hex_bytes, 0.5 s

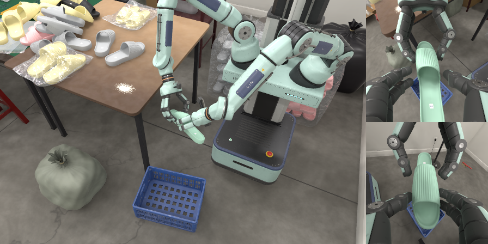R -17 974 900, 27 70 -66, -81 -21 -54, 56, tips 0 -44 176, 15 32 177, -15 36 177. L 32 956 844, -50 76 41, 79 20 58, 72, tips 0 50 177, 15 -44 178, -15 -44 178. Camera 1705, 1 75 66, 100 -1 0

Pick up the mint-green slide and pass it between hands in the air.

801800801800800800BD58008008008008008008008008007A38018DC800800800C148007C880280084C8028008E1801
